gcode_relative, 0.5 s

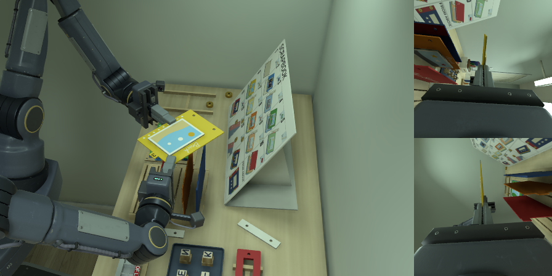R 489 163 215, -14 99 0, 0 0 -100, 1. L 439 295 216, 87 -49 0, 0 0 100, 1. Base. Camera 784 -551 966, -21 72 -66, 95 30 2

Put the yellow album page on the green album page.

T1 G91 G1 X1.6 Y-10.6 Z0.1 A0.0 B0.0 C0.0 S15.4
T2 G91 G1 X0.0 Y0.0 Z0.0 A0.0 B0.0 C0.0 S0.0
